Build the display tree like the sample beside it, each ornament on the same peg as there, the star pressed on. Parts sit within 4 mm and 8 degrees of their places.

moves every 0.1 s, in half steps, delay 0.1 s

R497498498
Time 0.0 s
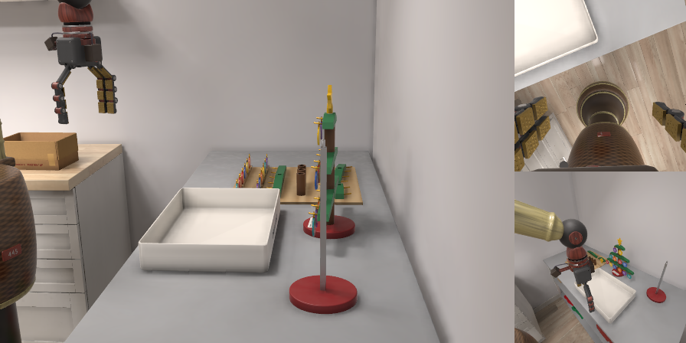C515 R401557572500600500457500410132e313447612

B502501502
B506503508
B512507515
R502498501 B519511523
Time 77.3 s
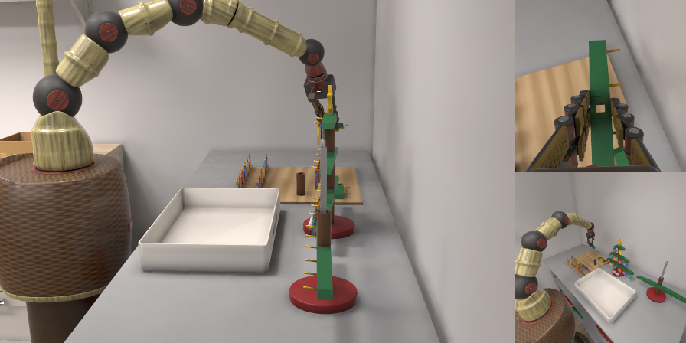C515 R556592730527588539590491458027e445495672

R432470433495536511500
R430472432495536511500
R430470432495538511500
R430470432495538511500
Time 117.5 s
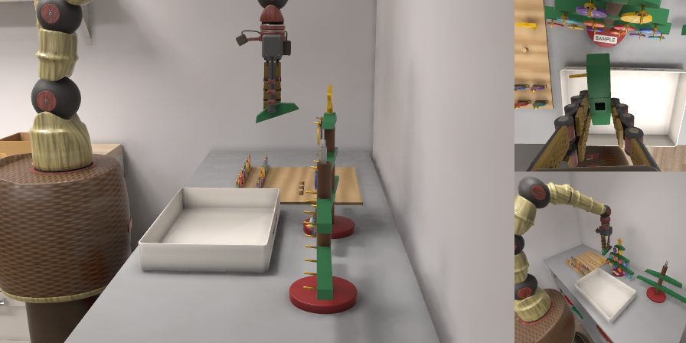C515 R507560627497600499499499400027e409459638

R497478443493464503500
R499480444493464503500
R503480442492464504500
R507482442494464506500
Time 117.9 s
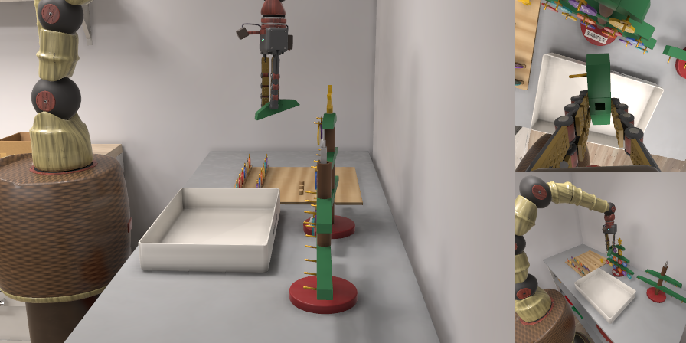C515 R507556615495600494526495404027e409459636

R512482443494462506500
R513482444494462506500
R514484442491464506500
R517484442491464506500
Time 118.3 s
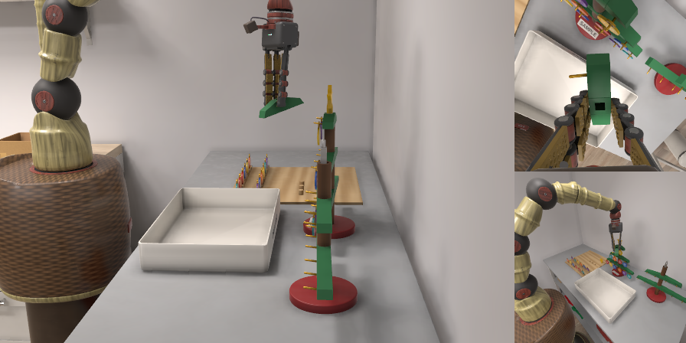C515 R510553603493599489552494415027e413461632

R522484442493464507500
R521484444493464507500
R522486442493464507500
R520486441493464507500
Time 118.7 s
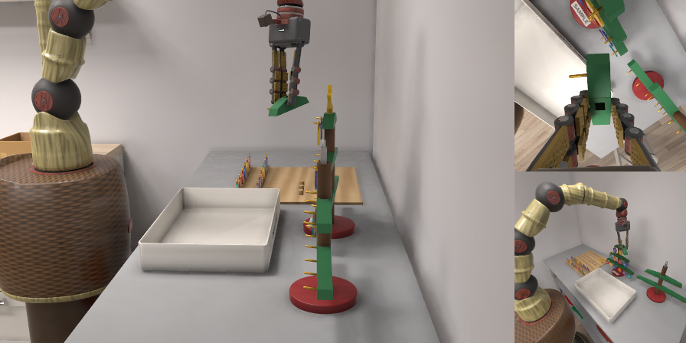C515 R515550590492598482573493432027e418464629

R521486437493464507500
R521486432494464506500
R518488426494464506500
R516490419493464507500
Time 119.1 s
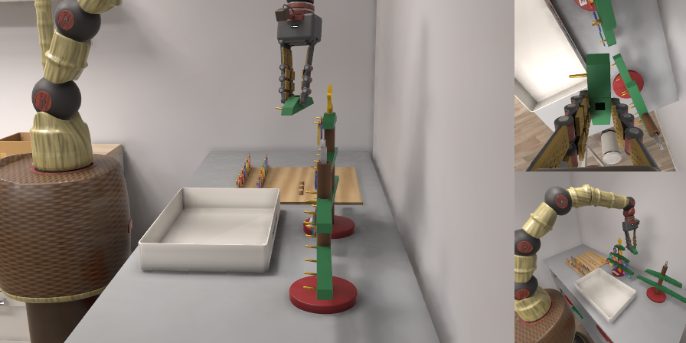C515 R520548576492597476588496453027e424468624

R511492408491464506500
R509496400491466506500
R503498394494470506500
R495502396495476504500
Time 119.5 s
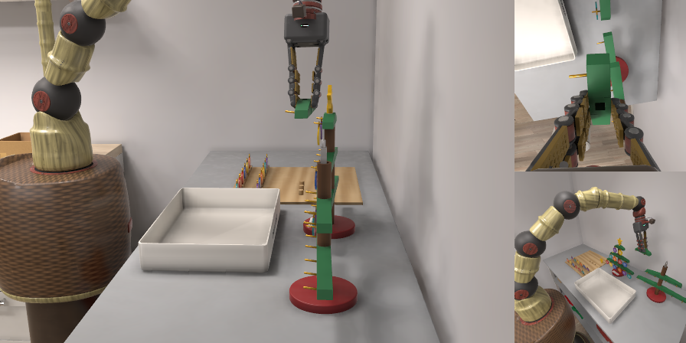C515 R523547556494595470597499477027e428472617

R489506404496482502500
R486506416496488502500
R486506435
R487506451
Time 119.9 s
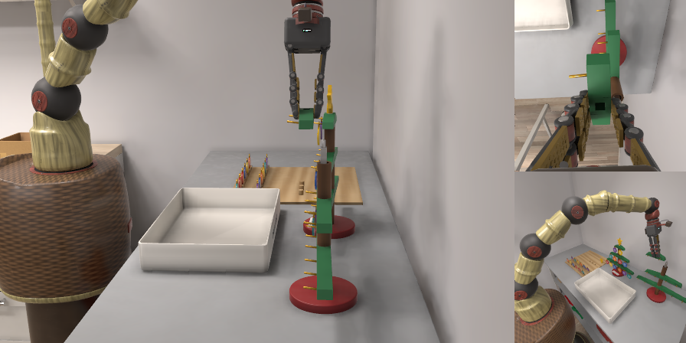C515 R521550536495595468599501489027e430477607

R489502469498500499500
R491500482
hold
R496496499
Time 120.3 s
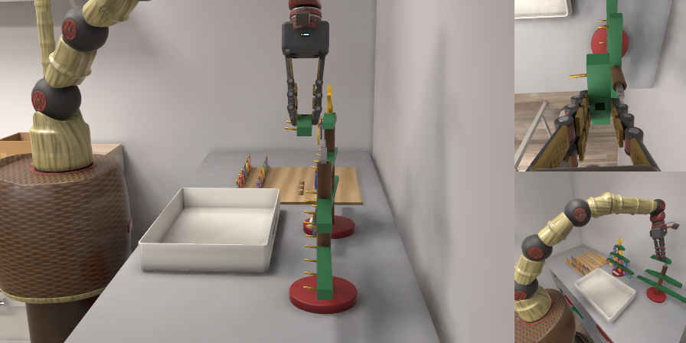C515 R520551529496594467599501489027e430479604

hold
hold
hold
R495494504
R496494507
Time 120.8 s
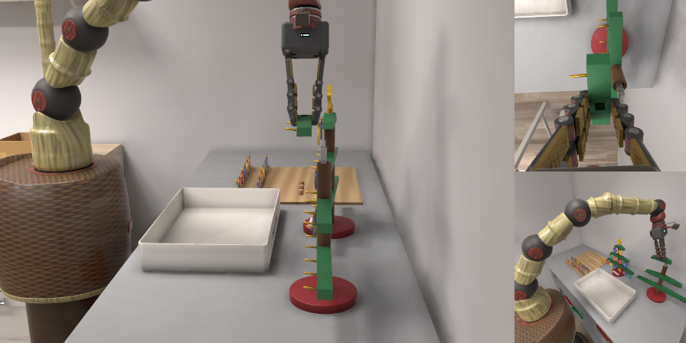C515 R520551529496594467599501489027e430479603

R496494507
hold
hold
R505498496
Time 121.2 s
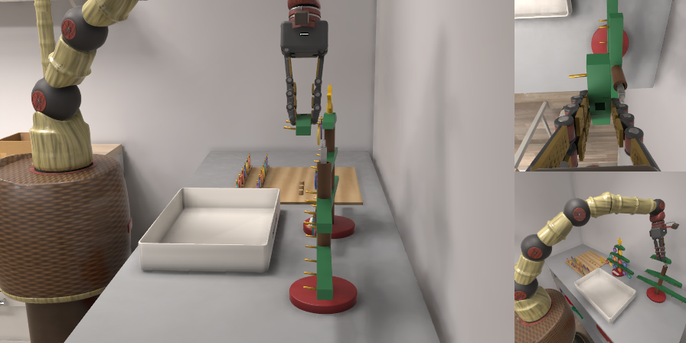C515 R520551529496594467599501489027e430479604

R512500489
R523502477
R530504470
R530506470
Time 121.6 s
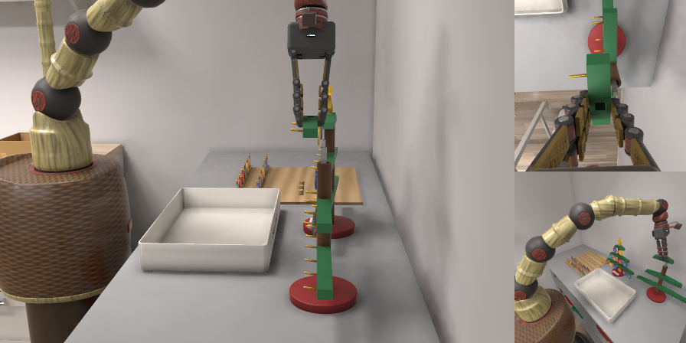C515 R524551526496594467599501489027e434483601

R524508475500500500500
R511512488
R501516498
R495514504
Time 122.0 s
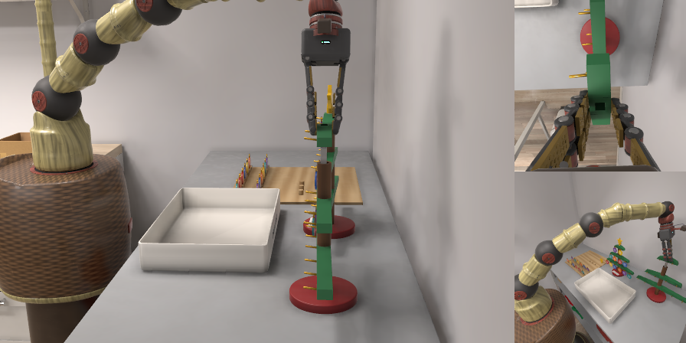C515 R529555521495595468599502489027e440493596

R495508504
R496510502
R499510502
R498508503
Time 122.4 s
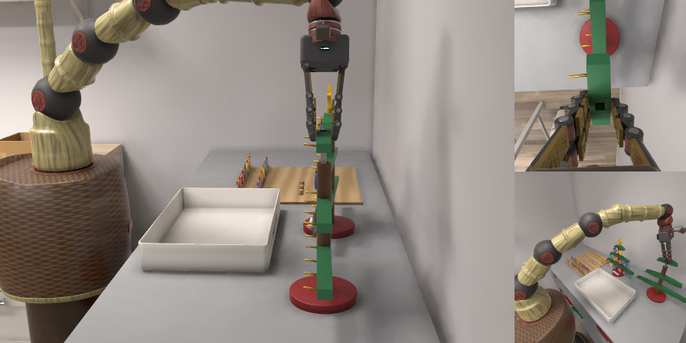C515 R528558521495594468599501489027e440493596

R498504503
hold
hold
hold
R496504502
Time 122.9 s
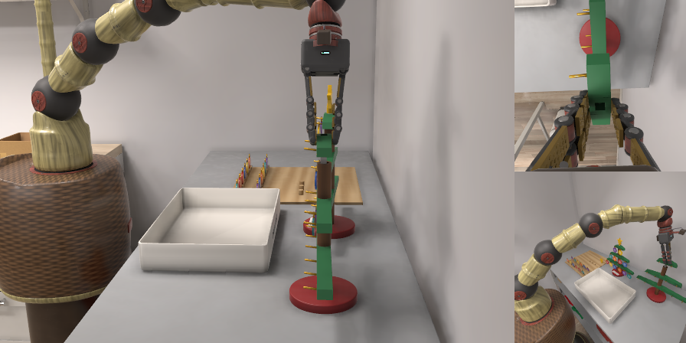C515 R529559521495594468599501489027e440493596

R496514502
R498522503
R498522503
R498518503
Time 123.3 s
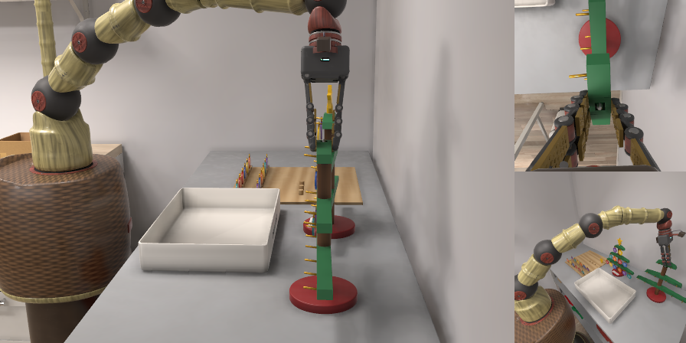C515 R528563521495594468599501489027e440494596

R498512503
R498504503
hold
hold
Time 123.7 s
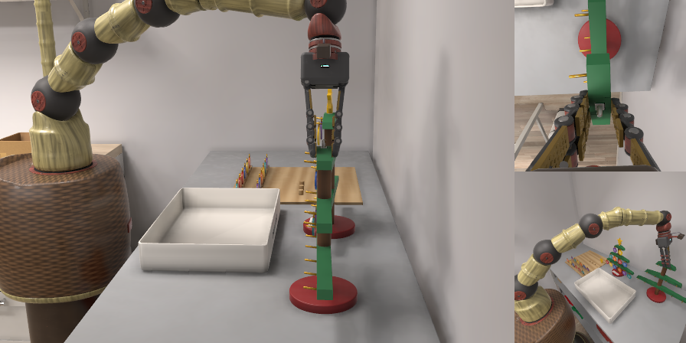C515 R528565521495594468599501489027e440494596

R498500503501500498513
hold
R498500503500500500500
hold
hold
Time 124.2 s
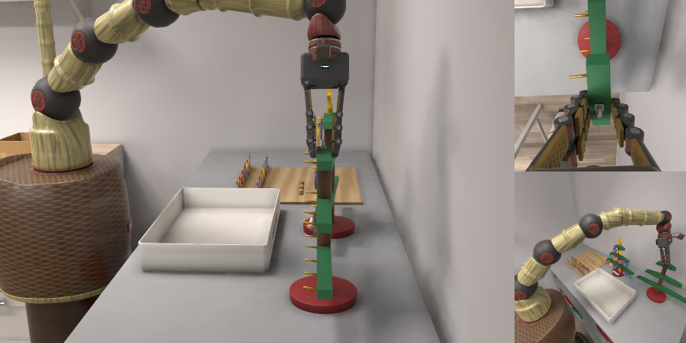C515 R529566521496595468599501489030e440494596

R493494503
hold
hold
hold
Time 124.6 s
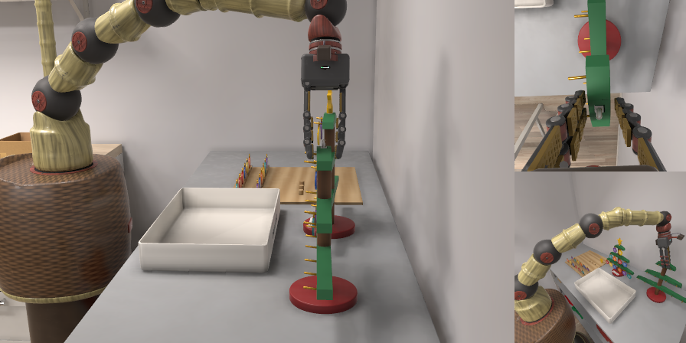C515 R529566521496595468599501489040e440494596

hold
R498486506
R498474511
R496456517
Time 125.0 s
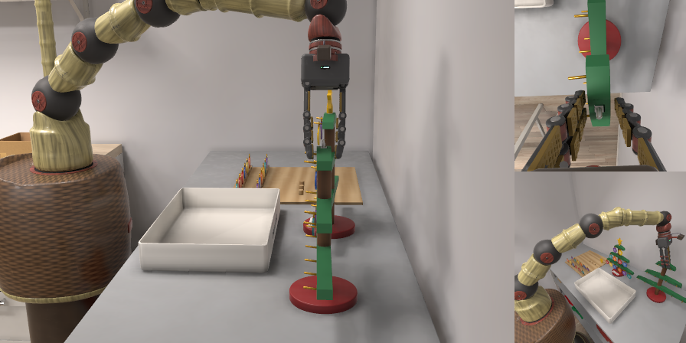C515 R529566521496595468599501489040e440494596

R494442523500500500484
R492436531500504500500
R486440539500508500500
R471458550500518500500
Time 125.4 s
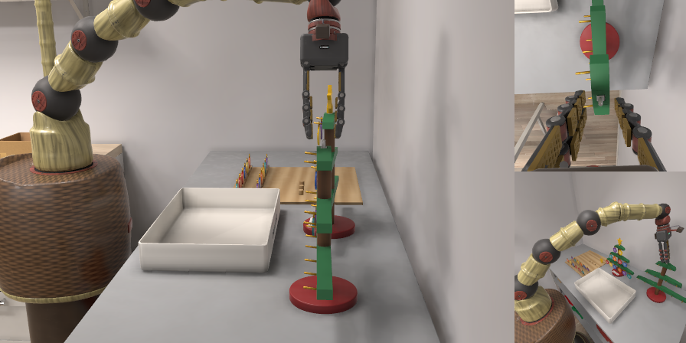C515 R528555525495595468599501488040e439490599

R456476562500526500500
R446490570500534500500
R445494572501536498500
R454500573503538499500
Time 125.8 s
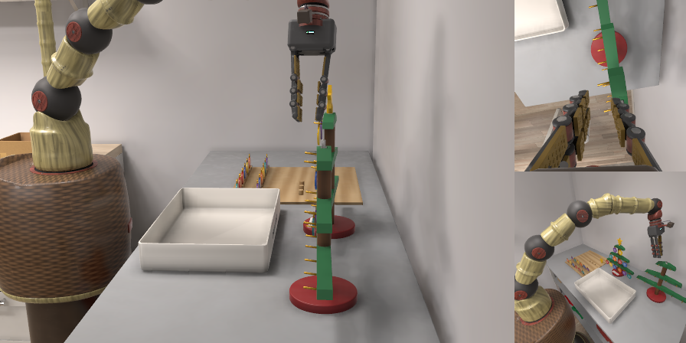C515 R521550537491594469596500471026e433480606

R465506570504538498500
R479514568505538496500
R486516565504538493500
R491518564506538492500
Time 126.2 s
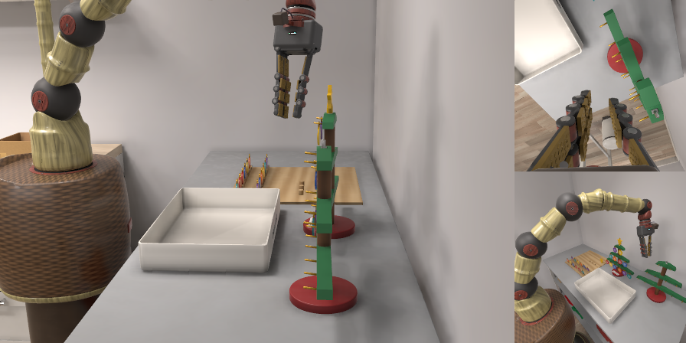C515 R514551551485595474585498447024e428473613

R496518564504536491500
R501520563504536491500
R502522562506536492500
R503522560507536490500
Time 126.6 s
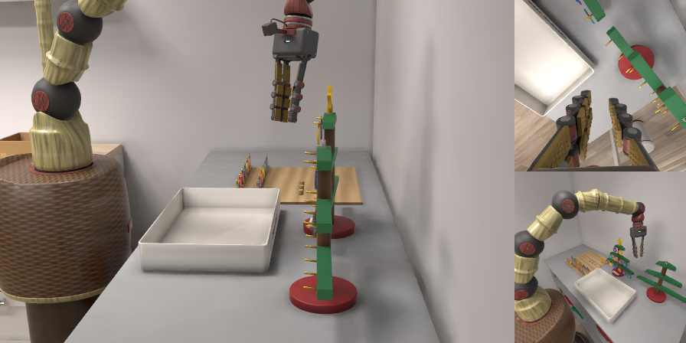C515 R513556564485597480567495426024e426471617

R503522560505536489500
R502522562505536489500
R502522562504536491500
R502522562504536491500
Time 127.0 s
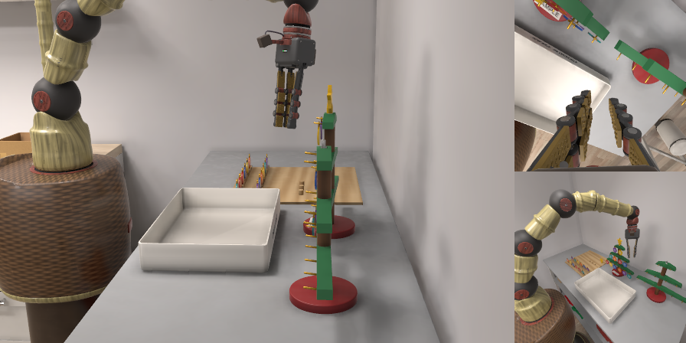C515 R514562577488598487544494411024e425470620

R502524562504536491500
R503522560503536488500
R503520560503536488500
R502522562502536489500
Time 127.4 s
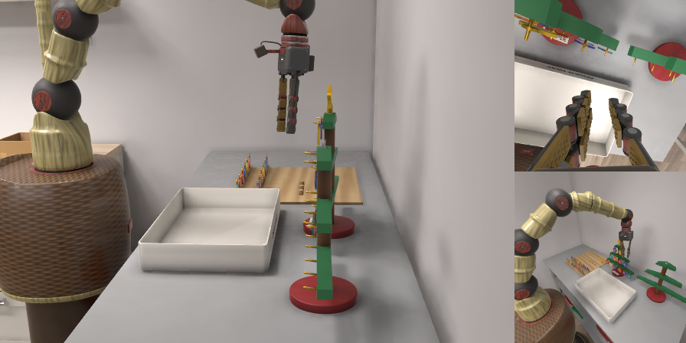C515 R516567589492599492519493402024e423469624

R504522563499536490500
R505524561499536490500
R505520561499534487500
R503520560498534489500
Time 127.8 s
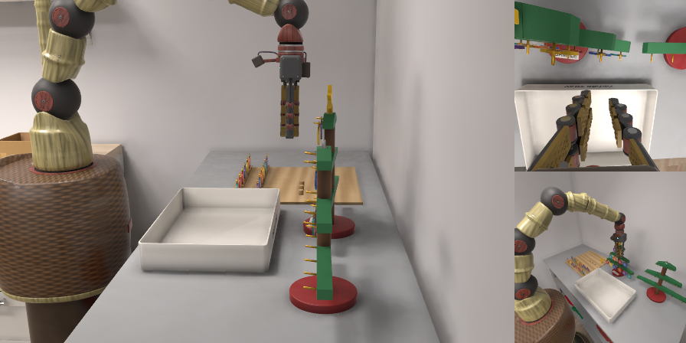C515 R517573602497600493492493401024e422468629

R502522559498536489500
R503522560498536489500
R504522558496536488500
R504522558495536489500
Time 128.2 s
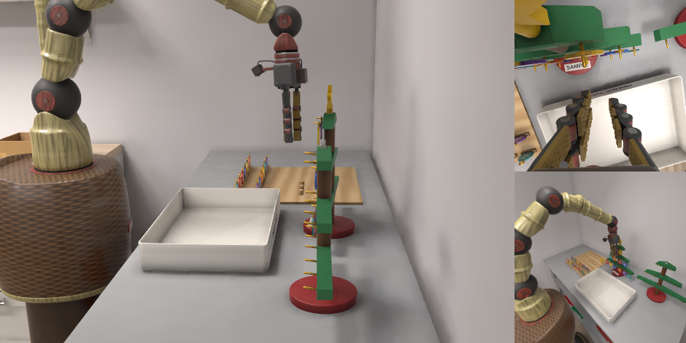C515 R518578615503600491466492406024e420467635

R502524559495536489500
R503522557492536490500
R504520558492536490500
R503522557492536490500
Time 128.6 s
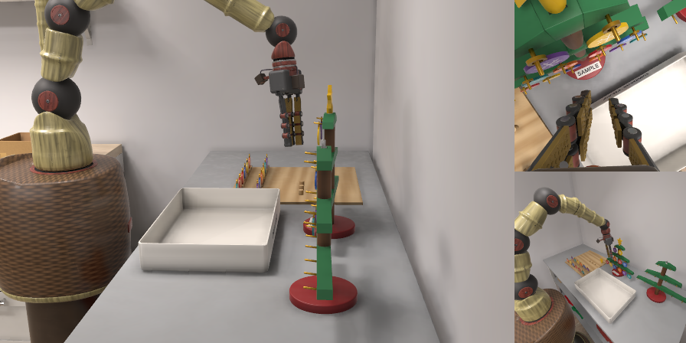C515 R519584627507598484442491419024e420467641

R504522555492536490500
R504522555491534492500
R504522555491534492500
R502522554489536491500
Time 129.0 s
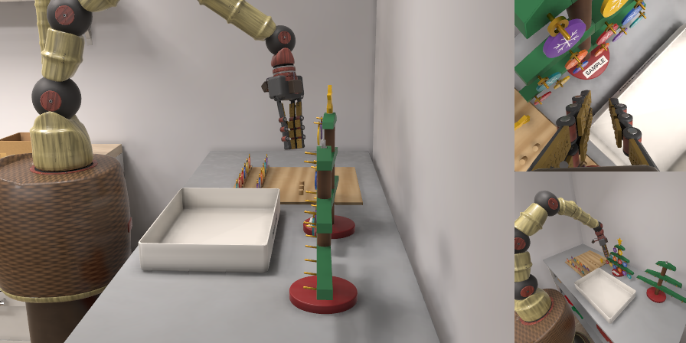C515 R520589639508597475422491438024e422470649

R502522554489536491500
R502522554490536493500
R502522554490534493500
R503520553489534491500
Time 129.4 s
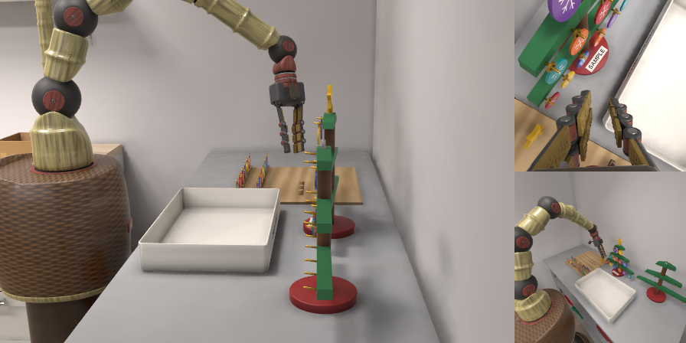C515 R521594651506594466409491461024e428476657

R502520554489536491500
R502522554489536491500
R506524557488534492500
R514528562490534493500
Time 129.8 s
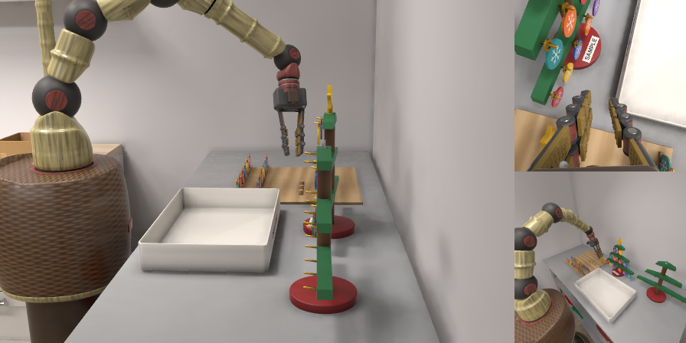C515 R522599663501590457401495486024e434484666

R527532568491532492500
R548534568493524493500
R565536565495514497500
R572534548
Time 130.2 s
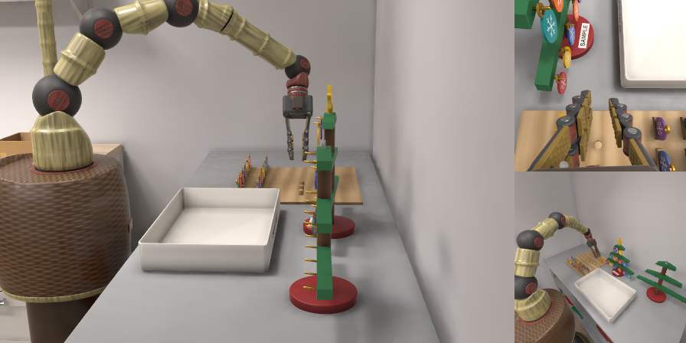C515 R529606678495587451400500509024e444498677

R569530529501500498500
R559522513
R545516501
R529510496
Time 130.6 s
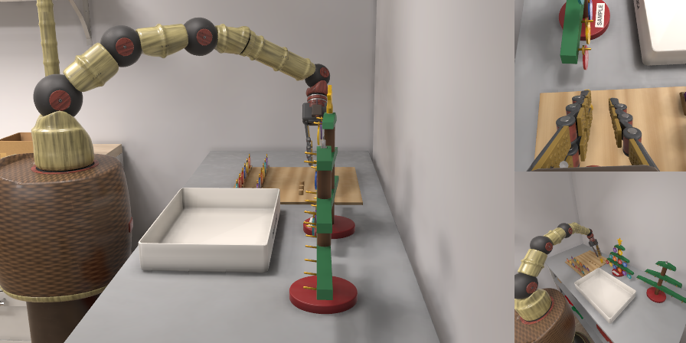C515 R543614686494586450401500512024e455518682

R518504495
R507500497
Re511536502
hold
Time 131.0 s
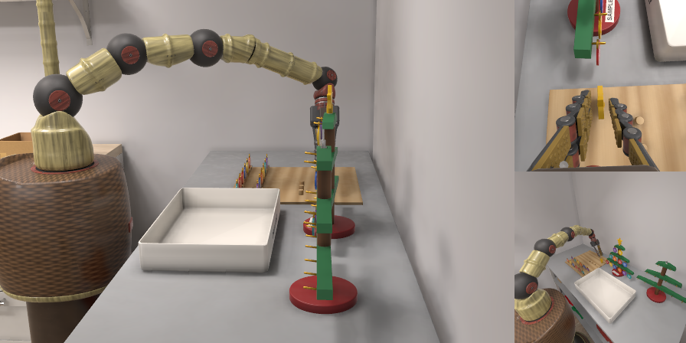C515 R548616686494586450401500511024e458525683

hold
hold
hold
R498498496
R497496493
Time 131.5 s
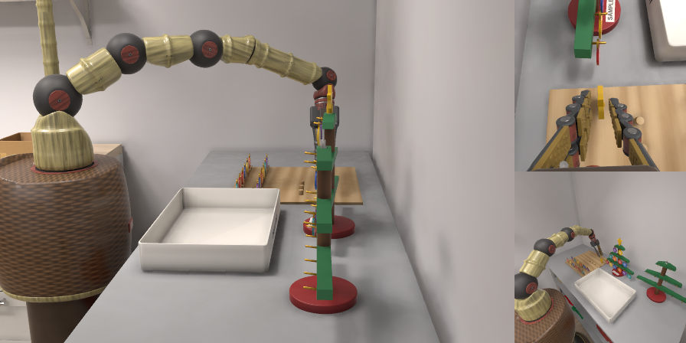C515 R548616686495587450401500511024e457525682

R497496493
hold
hold
hold
R496502495
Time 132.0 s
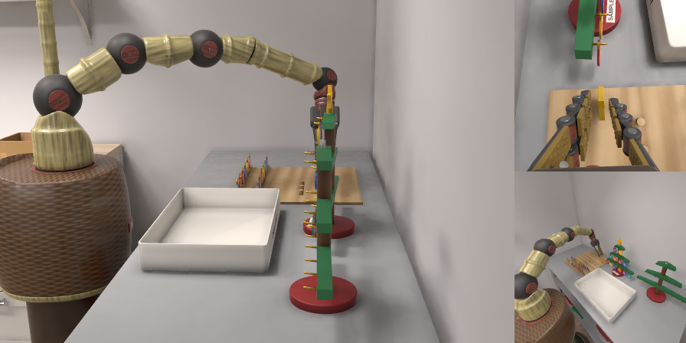C515 R549616685495587450401500511024e458525682

R496512492
R493526488
R494536487500498500500
R494542487
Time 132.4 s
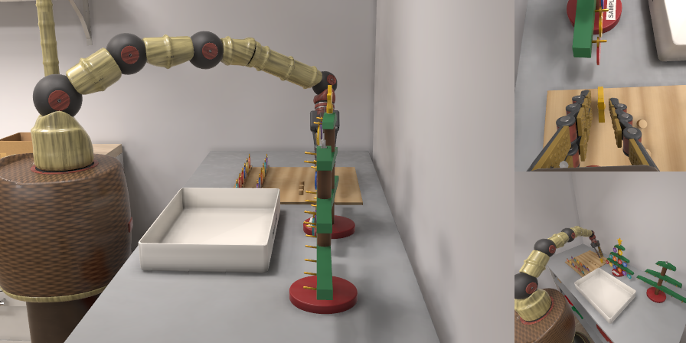C515 R548620684495587450401500511024e458526682

R494542487
R494534487
R495524489
R496516492
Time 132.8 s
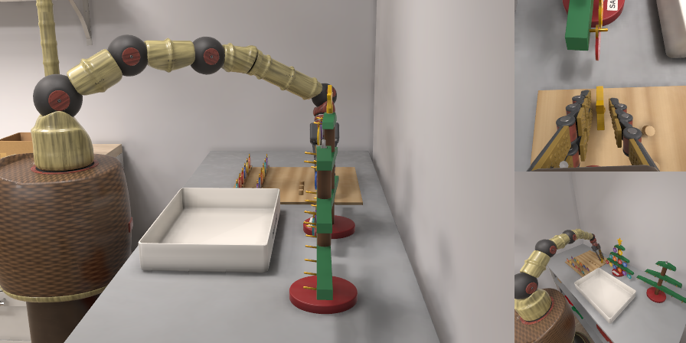C515 R548629682495586450401500510024e459530681

R497510493
R498504496
hold
hold
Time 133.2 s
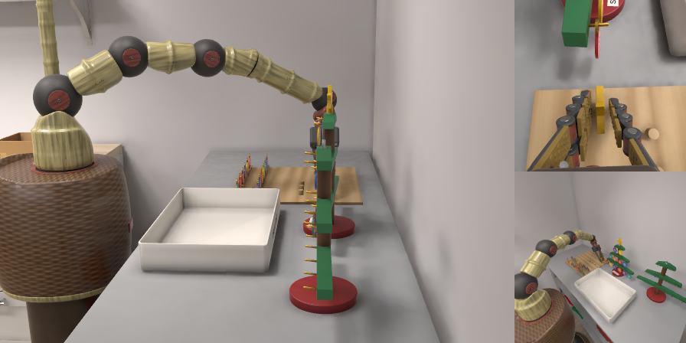C515 R548632681495586450401500510024e459532681

R497494498500500500476
hold
hold
hold
